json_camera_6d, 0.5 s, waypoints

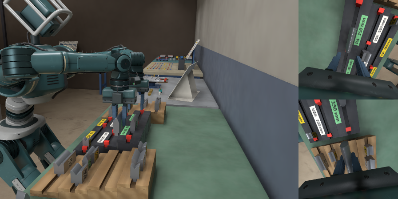R -104 79 903, -2 97 24, 99 5 -10, 20. L -60 32 1132, -2 97 24, -99 -5 11, 45. Base. Camera 470, 3 -97 -24
{"right": {"position": [-0.104, 0.079, 0.903], "rotation": [0.112, -0.236, 0.965, 0.993, 0.050, -0.104], "gripper": 0.020}, "left": {"position": [-0.060, 0.032, 1.132], "rotation": [-0.118, 0.236, -0.965, -0.993, -0.052, 0.109], "gripper": 0.045}, "base": [0.000, 0.000, 0.000]}

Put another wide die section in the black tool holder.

{"right": {"position": [-0.071, 0.015, 1.090], "rotation": [0.112, -0.236, 0.965, 0.993, 0.046, -0.104], "gripper": 0.000}, "left": {"position": [-0.046, 0.006, 1.331], "rotation": [-0.118, 0.235, -0.965, -0.993, -0.055, 0.108], "gripper": 0.055}, "base": [0.000, 0.000, 0.000]}
